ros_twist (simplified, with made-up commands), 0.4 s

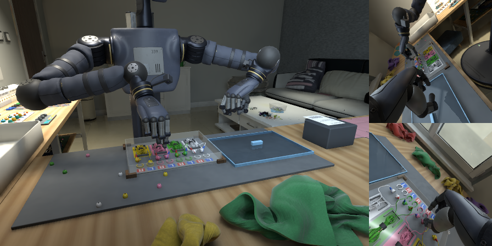R 506 -35 72, 3 4 -100, 96 27 4, 11, tips 15 29 125, 15 65 126, 7 43 74, -10 41 65, -21 39 59. L 441 239 105, 0 0 -100, -2 100 0, 11, tips 17 -28 107, 17 -65 108, 7 -44 74, -10 -40 66, -21 -39 59. Base. Camera 1110 -147 324, -91 28 -30, 29 96 -2

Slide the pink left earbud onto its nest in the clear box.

right_twist: {linear: {x: -0.007, y: 0.013, z: 0.001}, angular: {x: 0.38, y: 0.16, z: -0.11}}
right_gripper: {position: 0.010}
right_thumb: {thumb_x: 0.000, thumb_y: 0.000, thumb_z: 0.000}
right_index: {index_x: 0.000, index_y: 0.000, index_z: 0.000}
right_middle: {middle_x: 0.000, middle_y: 0.000, middle_z: 0.000}
right_ring: {ring_x: 0.000, ring_y: 0.000, ring_z: 0.000}
right_little: {little_x: 0.000, little_y: 0.000, little_z: 0.000}
left_twist: {linear: {x: 0.000, y: 0.000, z: 0.000}, angular: {x: 0.00, y: 0.00, z: 0.00}}
left_gripper: {position: 0.011}
left_thumb: {thumb_x: 0.000, thumb_y: 0.000, thumb_z: 0.000}
left_index: {index_x: 0.000, index_y: 0.000, index_z: 0.000}
left_middle: {middle_x: 0.000, middle_y: 0.000, middle_z: 0.000}
left_ring: {ring_x: 0.000, ring_y: 0.000, ring_z: 0.000}
left_little: {little_x: 0.000, little_y: 0.000, little_z: 0.000}
cmd_vel: {linear: {x: 0.000, y: 0.000}, angular: {z: 0.000}}
